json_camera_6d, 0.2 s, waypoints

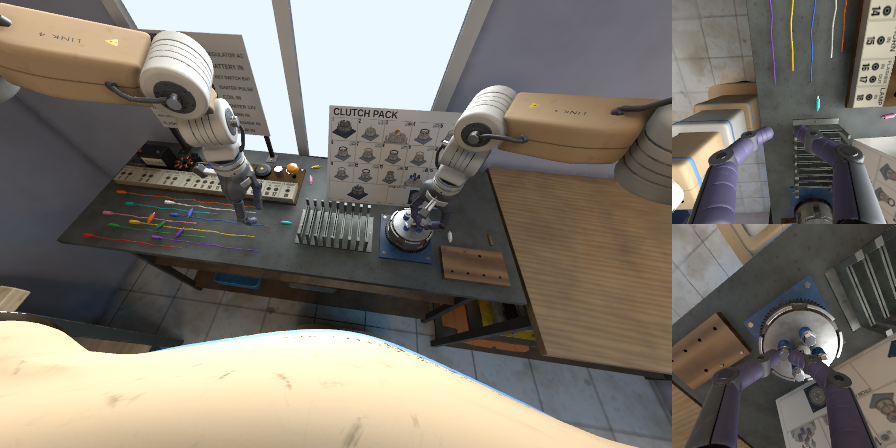R 236 -3 607, 0 54 84, -72 -59 37, 8, tips 0 -12 146, 0 12 146. L -196 -29 545, 0 54 84, 14 -84 53, 23, tips 0 20 146, 0 -20 147. Base. Head 8 57. Camera 1436, 0 -54 -84
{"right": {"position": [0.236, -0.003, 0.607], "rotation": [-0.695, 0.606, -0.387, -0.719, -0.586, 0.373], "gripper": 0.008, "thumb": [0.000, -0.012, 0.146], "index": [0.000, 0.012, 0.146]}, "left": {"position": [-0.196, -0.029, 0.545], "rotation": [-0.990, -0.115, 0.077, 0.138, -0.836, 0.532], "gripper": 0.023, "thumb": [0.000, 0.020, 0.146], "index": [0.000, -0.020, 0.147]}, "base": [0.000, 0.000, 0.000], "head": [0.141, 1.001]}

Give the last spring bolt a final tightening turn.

{"right": {"position": [0.236, -0.006, 0.602], "rotation": [-0.692, 0.607, -0.390, -0.721, -0.585, 0.370], "gripper": 0.011, "thumb": [0.000, -0.014, 0.145], "index": [0.000, 0.014, 0.146]}, "left": {"position": [-0.196, -0.029, 0.545], "rotation": [-0.990, -0.115, 0.076, 0.138, -0.836, 0.531], "gripper": 0.023, "thumb": [0.000, 0.020, 0.146], "index": [0.000, -0.020, 0.147]}, "base": [0.000, 0.000, 0.000], "head": [0.152, 1.002]}
